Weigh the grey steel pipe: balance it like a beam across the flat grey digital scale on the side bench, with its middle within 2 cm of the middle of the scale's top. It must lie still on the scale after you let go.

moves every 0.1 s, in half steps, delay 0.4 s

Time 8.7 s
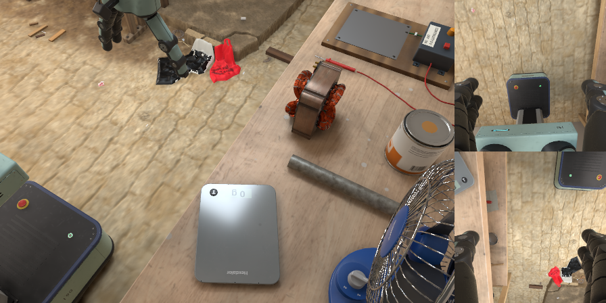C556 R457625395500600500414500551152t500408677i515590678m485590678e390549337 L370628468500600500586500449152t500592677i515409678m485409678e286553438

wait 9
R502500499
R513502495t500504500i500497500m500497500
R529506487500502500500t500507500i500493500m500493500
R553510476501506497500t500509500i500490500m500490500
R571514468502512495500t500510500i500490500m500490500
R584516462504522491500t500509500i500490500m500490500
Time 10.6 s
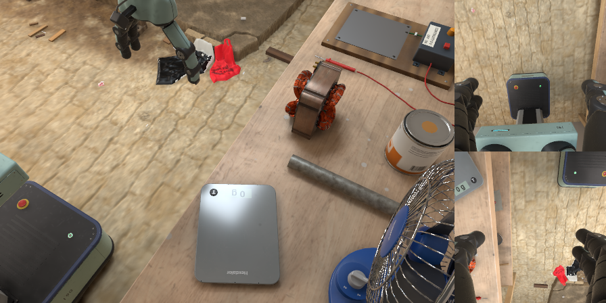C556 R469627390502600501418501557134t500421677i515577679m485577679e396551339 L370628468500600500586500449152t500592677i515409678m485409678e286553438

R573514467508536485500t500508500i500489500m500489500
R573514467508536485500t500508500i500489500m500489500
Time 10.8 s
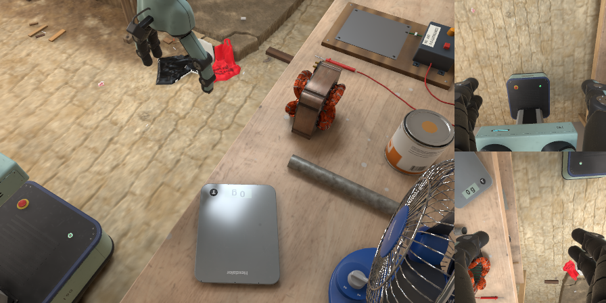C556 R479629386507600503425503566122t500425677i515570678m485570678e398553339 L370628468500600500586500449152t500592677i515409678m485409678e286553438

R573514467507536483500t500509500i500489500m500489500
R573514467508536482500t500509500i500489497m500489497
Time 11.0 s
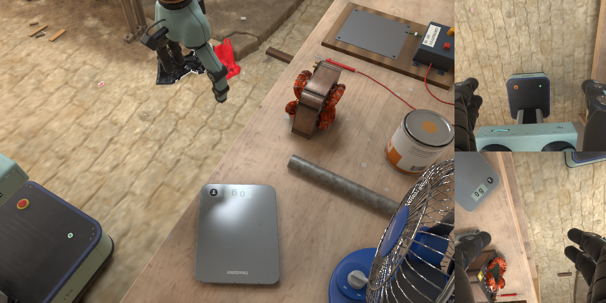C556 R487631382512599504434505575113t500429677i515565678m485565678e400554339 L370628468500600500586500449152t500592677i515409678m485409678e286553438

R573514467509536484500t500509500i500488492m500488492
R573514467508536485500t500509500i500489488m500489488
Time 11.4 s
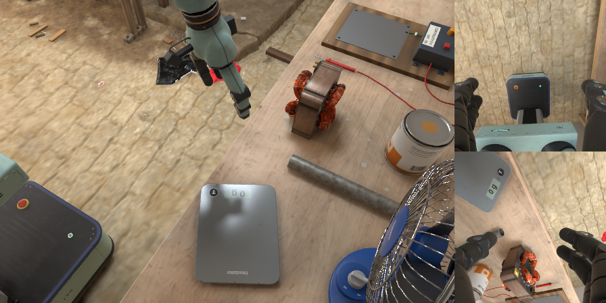C556 R502634375523597504457506590089t500439677i515551678m485551678e405557340 L370628468500600500586500449152t500592677i515409678m485409678e286553438

R574514469508534485500t500510490i500497495m500497495
R574514469507534483500t500511485
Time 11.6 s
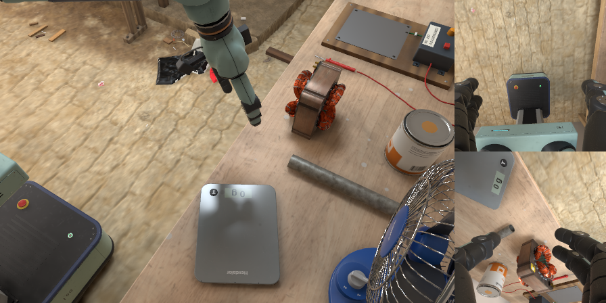C556 R510635372529596504469505595074t500445677i515542672m485542672e408559341 L370628468500600500586500449152t500592677i515409678m485409678e286553438

R574514469507536483500t500509491i500499499m500499499
R572516470508536485500t500507500i500495498m500495498
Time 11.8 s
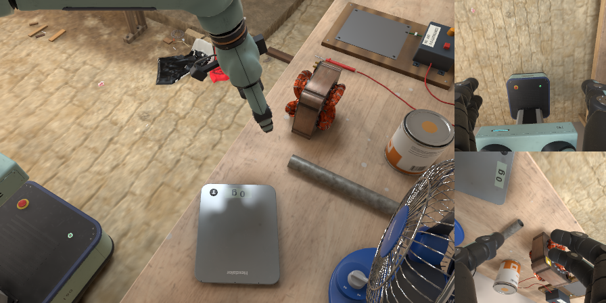C556 R518637368534594502482504598062t500450676i515535663m485535663e411562342 L370628468500600500586500449152t500592677i515409678m485409678e286553438

R574518469508536485500t500498500i500500499m500500499
R574522469508536485500t500500495
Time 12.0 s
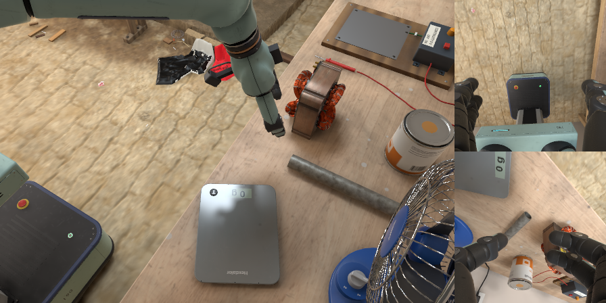C556 R526638365538592500495502600054t500458669i515534661m485534661e415565343 L370628468500600500586500449152t500592677i515409678m485409678e286553438

R572528470508536485500t500499495
R578540467506534485500
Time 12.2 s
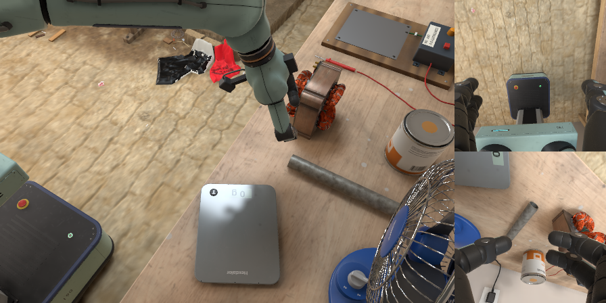C556 R534640361543590497508499600047t500464663i515534661m485534661e419568345 L370628468500600500586500449152t500592677i515409678m485409678e286553438

R584554466506530485500t500500499
R582570467503522489500
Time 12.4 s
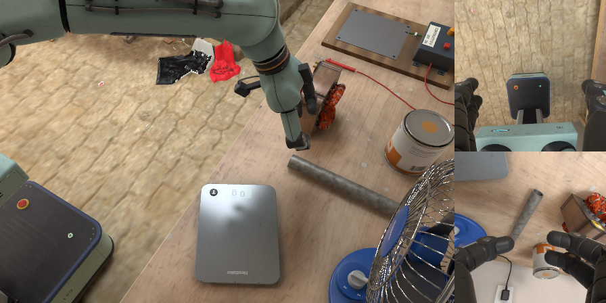C556 R542642358547588494521496598045t500464663i515532660m485532660e424573347 L370628468500600500586500449152t500592677i515409678m485409678e286553438

R574578469502514492500
R561578474
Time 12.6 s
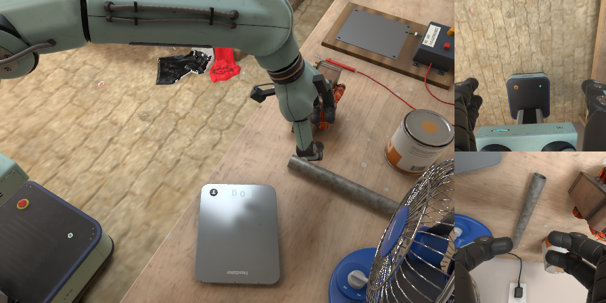C556 R550645354550586490533492594046t500464659i515533660m485533660e429580349 L370628468500600500586500449152t500592677i515409678m485409678e286553438

R548572479500500496500
R532554487500500496500
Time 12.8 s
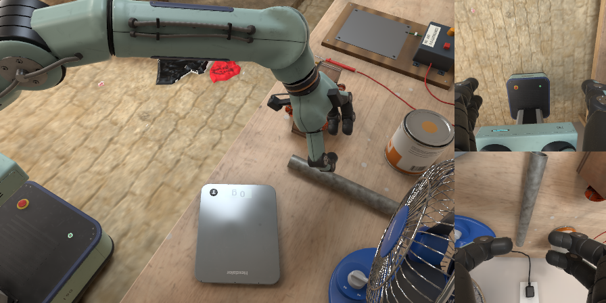C556 R559651350552584486542489590047t500464659i515534660m485534660e436591351 L370628468500600500586500449152t500592677i515409678m485409678e286553438

R519536494500500496500
R511516499
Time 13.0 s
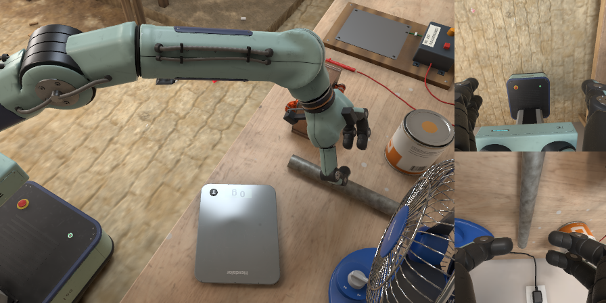C556 R566660347553584484546488588046t500465659i515534660m485534660e442603351 L370628468500600500586500449152t500592677i515409678m485409678e286553438

hold
hold
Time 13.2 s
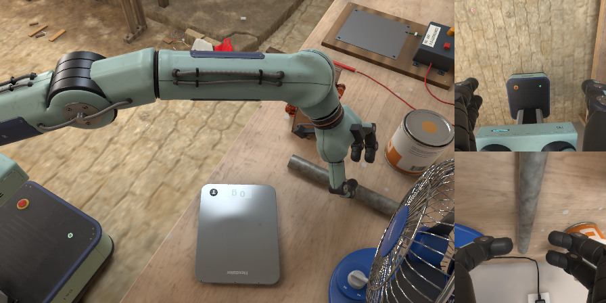C556 R570667345553583484545488588046t500465659i515534660m485534660e445611350 L370628468500600500586500449152t500592677i515409678m485409678e286553438

hold
hold
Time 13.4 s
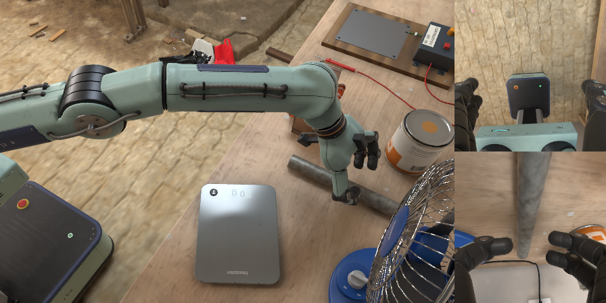C556 R572670345554582484545487588046t500465659i515534660m485534660e445614350 L370628468500600500586500449152t500592677i515409678m485409678e286553438

hold
R497510499
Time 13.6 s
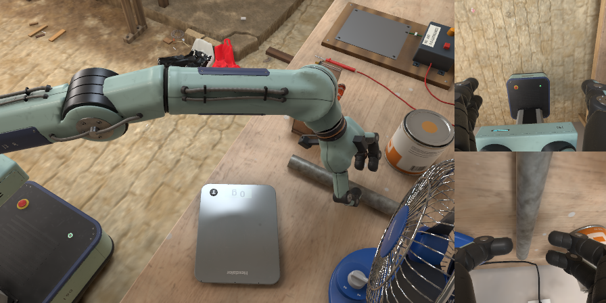C556 R572670345555582484545487588046t500465659i515534660m485534660e445614350 L370628468500600500586500449152t500592677i515409678m485409678e286553438

R496520500501500502500
R494534501502500504500
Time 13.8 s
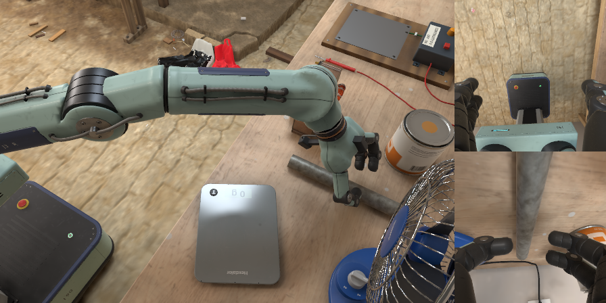C556 R572670345555582484545487588046t500465659i515534660m485534660e445614350 L370628468500600500586500449152t500592677i515409678m485409678e286553438

R494542501501500506500
R496542500
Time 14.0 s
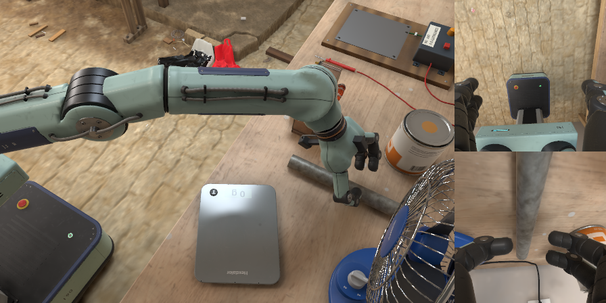C556 R572671345555582484545487588046t500465659i515534660m485534660e445613350 L370628468500600500586500449152t500592677i515409678m485409678e286553438

R498534501
R500524500
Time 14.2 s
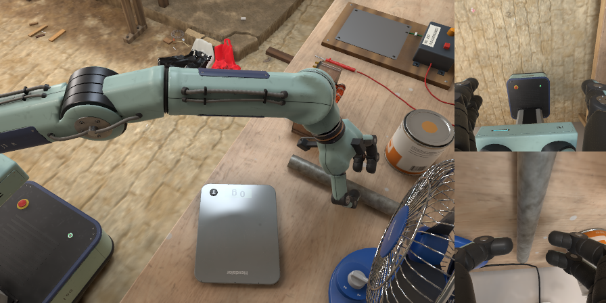C556 R571674345554583485545487588046t500465659i515534660m485534660e445614350 L370628468500600500586500449152t500592677i515409678m485409678e286553438

R500518500
R500510500
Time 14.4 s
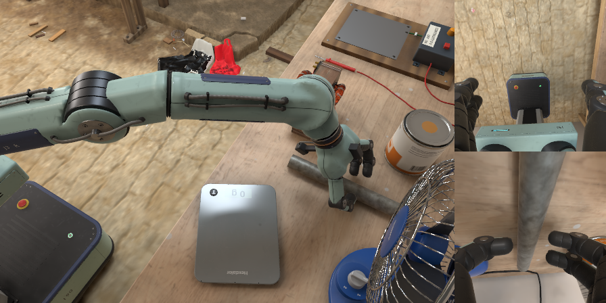C556 R571679345552584485545488588046t500465659i515534660m485534660e446616350 L370628468500600500586500449152t500592677i515409678m485409678e286553438

R497504499501500502500
Ri500501501
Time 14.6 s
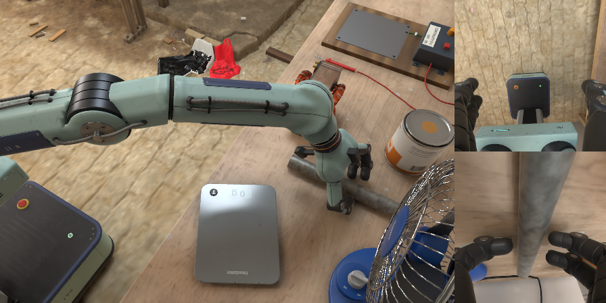C556 R571682345552584485546488588046t500465659i515534660m485534660e446617350 L370628468500600500586500449152t500592677i515409678m485409678e286553438

Rt500502500i500497501m500497500
Rt500506500i500493501m500493500
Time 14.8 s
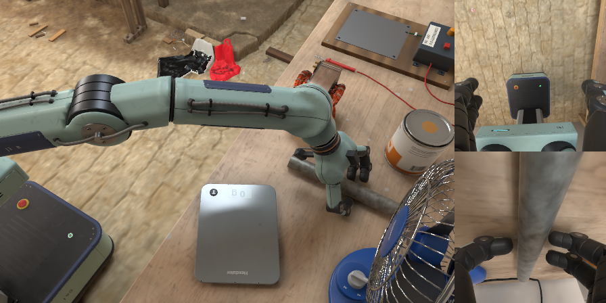C556 R571683345552584485545488588046t500465659i515534659m485534660e446617350 L370628468500600500586500449152t500592677i515409678m485409678e286553438

Rt500509500i500490500m500490500
R500504500t500511500i500488500m500489500
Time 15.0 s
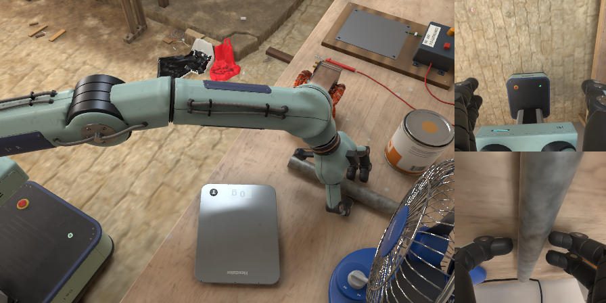C556 R571683345552584485546487588046t500465658i515534659m485534660e446618350 L370628468500600500586500449152t500592677i515409678m485409678e286553438

Rt500510500i500488500m500490500
Rt500496500i500500501m500499501
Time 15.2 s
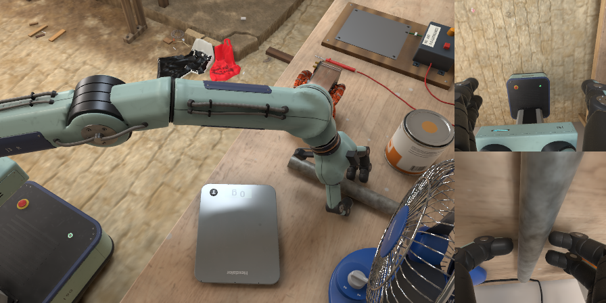C556 R571682345552584485546487588042t500467658i515533660m485531660e446618350 L370628468500600500586500449152t500592677i515409678m485409678e286553438

Rt500501497i500497498m500497498
Rt500508494i500493496m500493495
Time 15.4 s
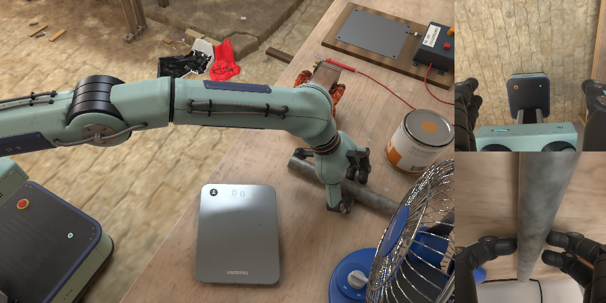C556 R571682345552584486546487588030t500473659i515526660m485524660e446618350 L370628468500600500586500449152t500592677i515409678m485409678e286553438

Rt500514493i500490495m500490494
Ri500491497m500491496
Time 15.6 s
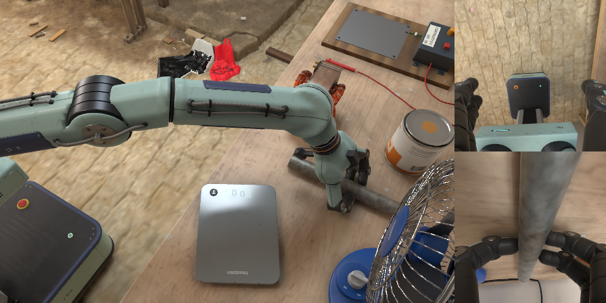C556 R571682345552584486546487588028t500473660i515525661m485523661e446618350 L370628468500600500586500449152t500592677i515409678m485409678e286553438

Rt500513495i500489497m500488496
Rm500488495
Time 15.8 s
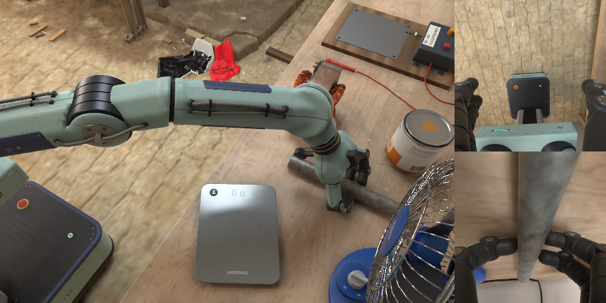C556 R571683345552584485546487588028t500473658i515524659m485522659e446618350 L370628468500600500586500449152t500592677i515409678m485409678e286553438

hold
hold
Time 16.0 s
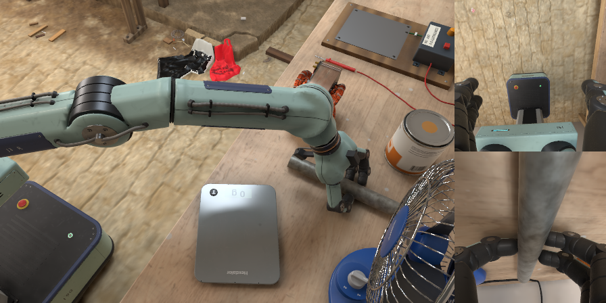C556 R571683345552584486546487588027t500474657i515524658m485523659e446618350 L370628468500600500586500449152t500592677i515409678m485409678e286553438

R499494498
R496480497
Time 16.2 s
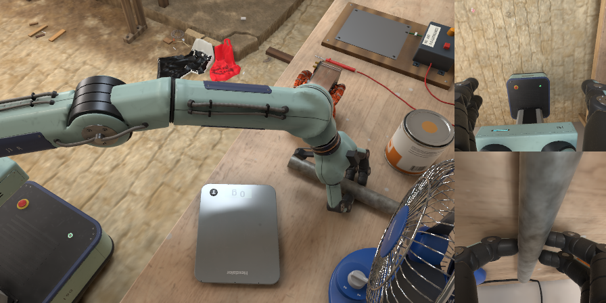C556 R571683345552584486546487588027t500474658i515524659m485522660e446618350 L370628468500600500586500449152t500592677i515409678m485409678e286553438

R493458495
R488436495
R476434493499496498500
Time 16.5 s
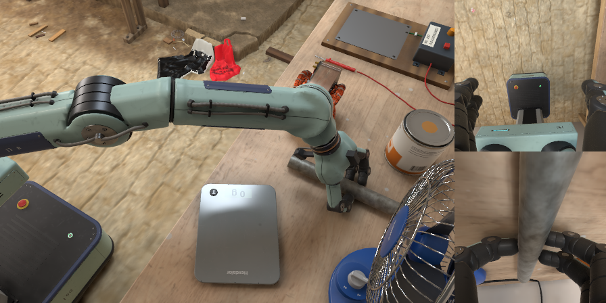C556 R571682345551585486546487588027t500474658i515524659m485522660e446618350 L370628468500600500586500449152t500592677i515409678m485409678e286553438

R465448489500494500500
R458456486500492500500
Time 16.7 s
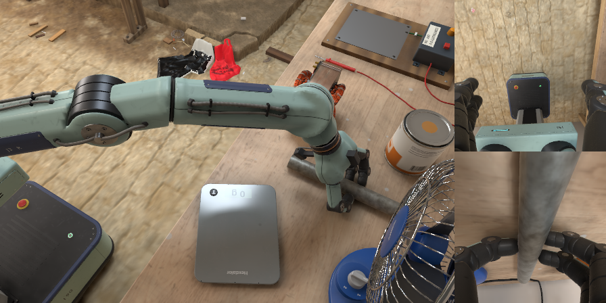C556 R570680344551585485546488588027t500474658i515524660m485522660e446615349 L370628468500600500586500449152t500592677i515409678m485409678e286553438

R454462486501492502500
R448476483501488502500
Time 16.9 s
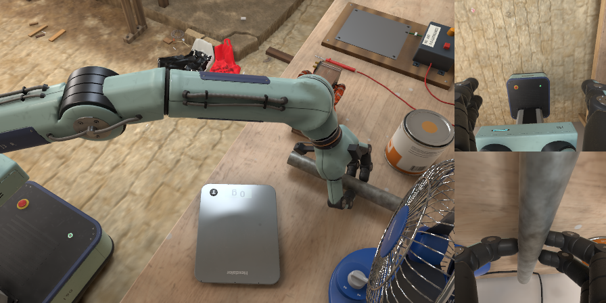C556 R568673344552584485545488589026t500474658i515524660m485522660e443608349 L370628468500600500586500449152t500592677i515409678m485409678e286553438

R440490478501484502500
R437494475500484500500
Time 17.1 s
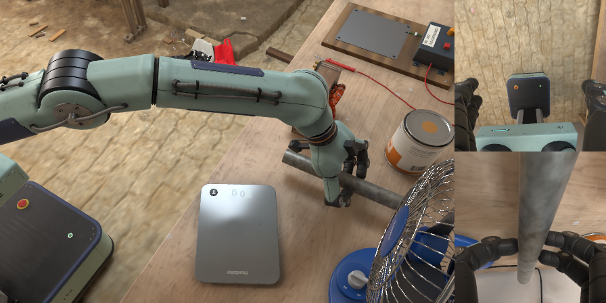C556 R564669342553584487542488590026t500474658i515524660m485522660e440598346 L370628468500600500586500449152t500592677i515409678m485409678e286553438

R427494474500482500500
R414494471499478503500
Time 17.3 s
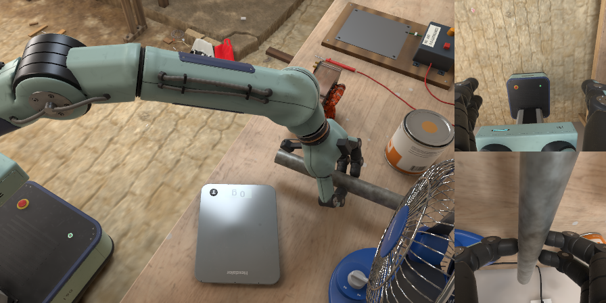C556 R559667341553584489539487591026t500474658i515524660m485522660e435590344 L370628468500600500586500449152t500592677i515409678m485409678e286553438

R404496465501474502500
R400496463501472502500
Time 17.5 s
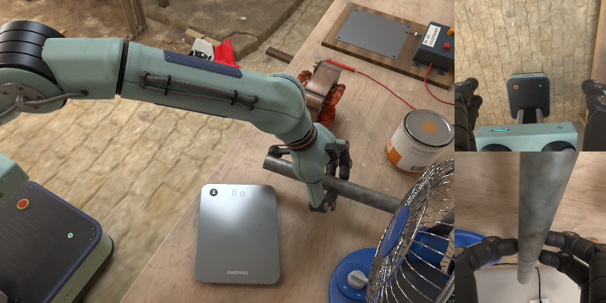C556 R553667338554584492533487594026t500474658i515524660m485522660e430582340 L370628468500600500586500449152t500592677i515409678m485409678e286553438

R403496464501474502500
R410498469501476502500e442458463
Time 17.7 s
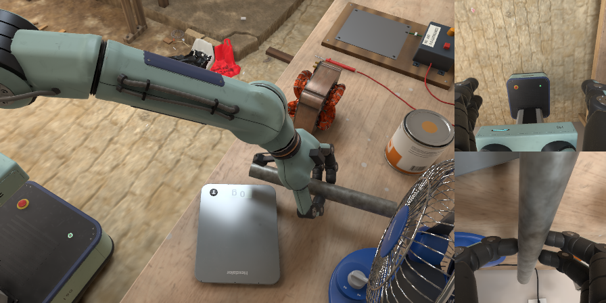C556 R544667335554584496526488596026t500474658i515524660m485522660e424575335 L370628468500600500586500449152t500592677i515409678m485409678e286553438

R416502470499478503500e448466476
R420506470499484503500e455472479
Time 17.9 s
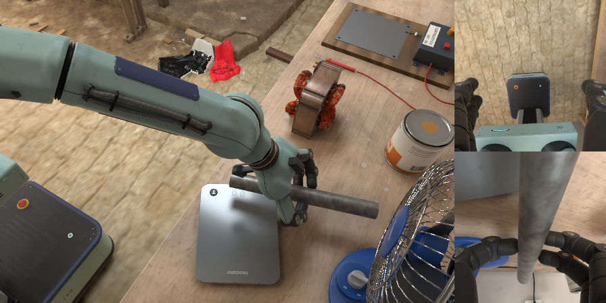C556 R534667331555584502516488598026t500474658i515524660m485522660e416568328 L370628468500600500586500449152t500592677i515409678m485409678e286553438

R425508470501488502500e458476482
R442508477
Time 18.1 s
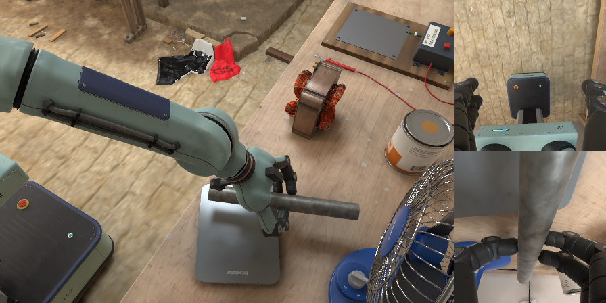C556 R524666328554584506507488599026t500474658i515524660m485522660e410563324 L370628468500600500586500449152t500592677i515409678m485409678e286553438

R460506485i500488495m500487494
R478502494
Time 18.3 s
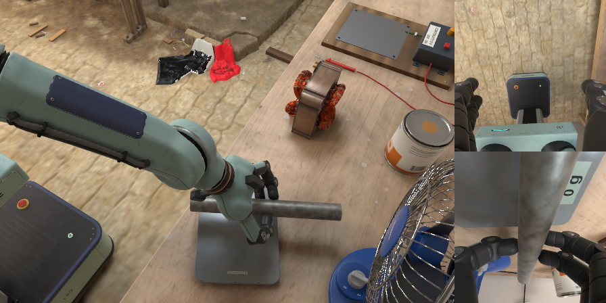C556 R516667326553584509501488599026t500474658i515524660m485522660e404560322 L370628468500600500586500449152t500592677i515409678m485409678e286553438

hold
hold
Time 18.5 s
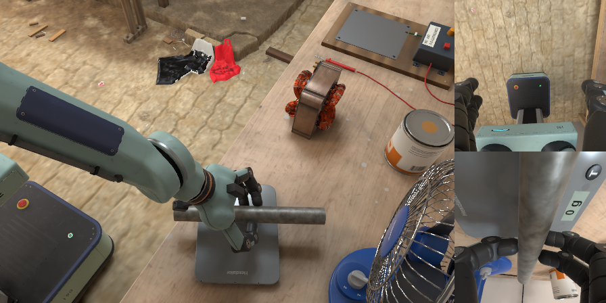C556 R509669323553584511498488599026t500474658i515524660m485522660e401558321 L370628468500600500586500449152t500592677i515409678m485409678e286553438

hold
R497512499501500502500
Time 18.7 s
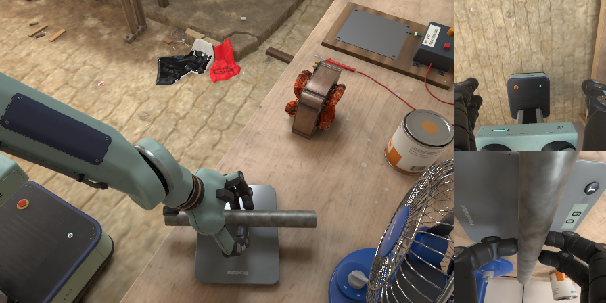C556 R507669322553584511498488599026t500474658i515523660m485522660e399557320 L370628468500600500586500449152t500592677i515409678m485409678e286553438

R499524498
R499532498
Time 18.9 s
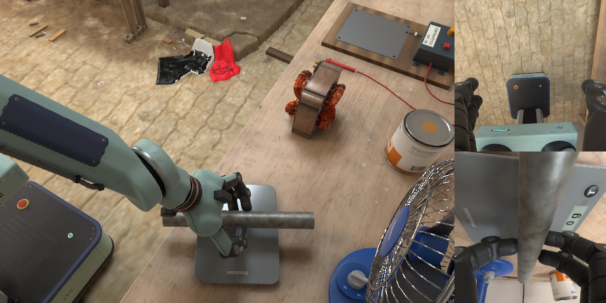C556 R507669322553584511498488599026t500474658i515523660m485522660e399557320 L370628468500600500586500449152t500592677i515409678m485409678e286553438

R499530498
R497524499
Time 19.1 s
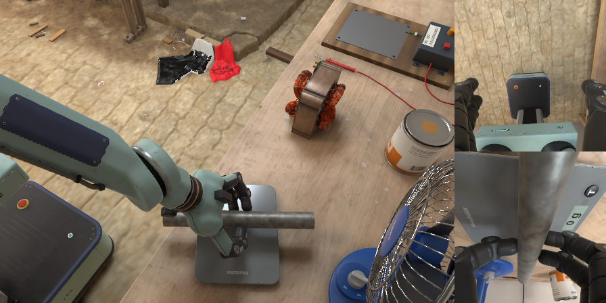C556 R506670322553584512498488599026t500474658i515523660m485522660e400557320 L370628468500600500586500449152t500592677i515409678m485409678e286553438

R497514499
R498506501
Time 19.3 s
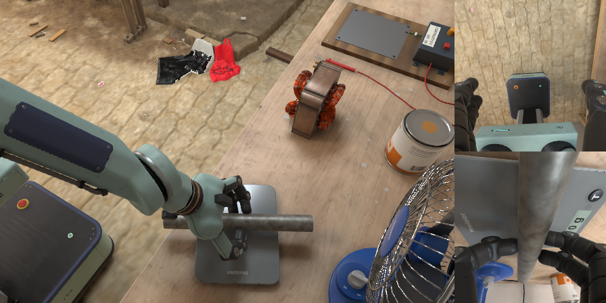C556 R507674322552584512498487599026t500474658i515523660m485522660e402559319 L370628468500600500586500449152t500592677i515409678m485409678e286553438

hold
hold
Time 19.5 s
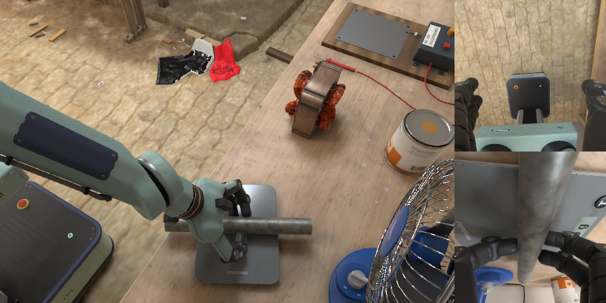C556 R507677322552584512498487599026t500474658i515523660m485522660e403560318 L370628468500600500586500449152t500592677i515409678m485409678e286553438

R497500499
hold
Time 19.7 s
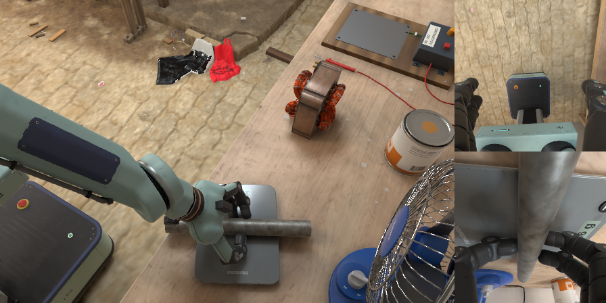C556 R507678322552584512498487599026t500474658i515523659m485522660e404560318 L370628468500600500586500449152t500592677i515409678m485409678e286553438

hold
R500502500t500507497i500494497m500493497
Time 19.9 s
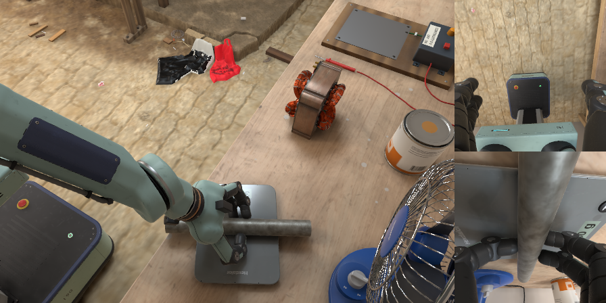C556 R507678322552584512498487599026t500474658i515523659m485522660e404560318 L370628468500600500586500449152t500592677i515409678m485409678e286553438

Rt500501500i500499500m500499500
Rt500499500i500500501m500501500
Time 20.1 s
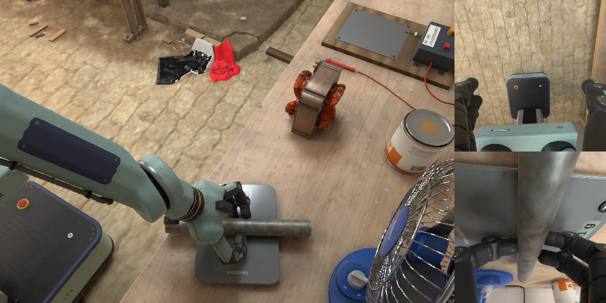C556 R507678322552584512498487599026t500474658i515523659m485522660e404560318 L370628468500600500586500449152t500592677i515409678m485409678e286553438

Ri500501500
Rt500499500i500501500m500501500
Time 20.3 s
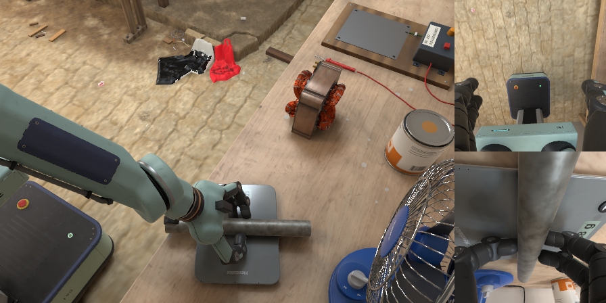C556 R507678322552584512498487599027t500473658i515523659m485522660e404560318 L370628468500600500586500449152t500592677i515409678m485409678e286553438

Ri500502500m500502500
Rt500495500i500505500m500506500
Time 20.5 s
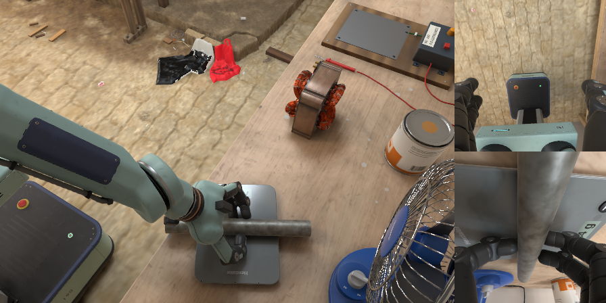C556 R507678322552584512498487599029t500472659i515524660m485523660e404560318 L370628468500600500586500449152t500592677i515409678m485409678e286553438

Rt500491500i500510501m500510500
Ri500512501m500509500
